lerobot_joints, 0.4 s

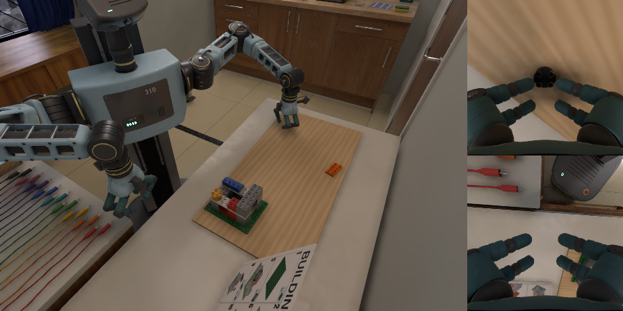R joints 126 43 -113 120 -66 80 129, 385 -132 887, 0 0 -100, -50 86 0, 32, tips 19 -24 109, 19 24 109, -19 24 109, -19 -24 109. L joints 75 124 -88 121 -88 76 -18, 238 526 772, 0 0 -100, 97 -26 0, 26, tips 19 21 109, 19 -21 109, -19 -21 109, -19 22 109. Torso joints 540. Base. Camera 870 -122 1451, -61 38 -69, 54 84 -2
{"right_j1.pos": 126.0, "right_j2.pos": 43.4, "right_j3.pos": -113.2, "right_j4.pos": 120.0, "right_j5.pos": -66.4, "right_j6.pos": 80.4, "right_j7.pos": 129.2, "right_grip.pos": 29, "right_thumb_x.pos": 18.6, "right_thumb_y.pos": -24.2, "right_thumb_z.pos": 109.3, "right_index_x.pos": 18.6, "right_index_y.pos": 24.0, "right_index_z.pos": 109.2, "right_middle_x.pos": -18.6, "right_middle_y.pos": 24.0, "right_middle_z.pos": 109.2, "right_ring_x.pos": -18.6, "right_ring_y.pos": -24.0, "right_ring_z.pos": 109.2, "left_j1.pos": 74.5, "left_j2.pos": 124.5, "left_j3.pos": -88.1, "left_j4.pos": 120.9, "left_j5.pos": -88.1, "left_j6.pos": 76.0, "left_j7.pos": -18.5, "left_grip.pos": 23, "left_thumb_x.pos": 18.6, "left_thumb_y.pos": 20.8, "left_thumb_z.pos": 109.4, "left_index_x.pos": 18.6, "left_index_y.pos": -21.0, "left_index_z.pos": 108.9, "left_middle_x.pos": -18.6, "left_middle_y.pos": -21.3, "left_middle_z.pos": 108.9, "left_ring_x.pos": -18.6, "left_ring_y.pos": 21.6, "left_ring_z.pos": 109.3, "t1.pos": 540.4, "forward.pos": 0.0, "left.pos": 0.0, "turn_left.pos": 0.0}

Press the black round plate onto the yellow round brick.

{"right_j1.pos": 126.0, "right_j2.pos": 43.3, "right_j3.pos": -113.2, "right_j4.pos": 119.9, "right_j5.pos": -66.4, "right_j6.pos": 80.4, "right_j7.pos": 129.2, "right_grip.pos": 29, "right_thumb_x.pos": 18.6, "right_thumb_y.pos": -24.4, "right_thumb_z.pos": 109.3, "right_index_x.pos": 18.6, "right_index_y.pos": 24.3, "right_index_z.pos": 109.3, "right_middle_x.pos": -18.6, "right_middle_y.pos": 24.3, "right_middle_z.pos": 109.3, "right_ring_x.pos": -18.6, "right_ring_y.pos": -24.3, "right_ring_z.pos": 109.3, "left_j1.pos": 74.1, "left_j2.pos": 124.0, "left_j3.pos": -89.4, "left_j4.pos": 120.6, "left_j5.pos": -88.8, "left_j6.pos": 74.4, "left_j7.pos": -18.3, "left_grip.pos": 4, "left_thumb_x.pos": 18.6, "left_thumb_y.pos": 13.3, "left_thumb_z.pos": 109.3, "left_index_x.pos": 18.6, "left_index_y.pos": -16.6, "left_index_z.pos": 108.9, "left_middle_x.pos": -18.6, "left_middle_y.pos": -13.9, "left_middle_z.pos": 108.8, "left_ring_x.pos": -18.6, "left_ring_y.pos": 14.2, "left_ring_z.pos": 109.3, "t1.pos": 540.4, "forward.pos": 0.0, "left.pos": 0.0, "turn_left.pos": 0.0}
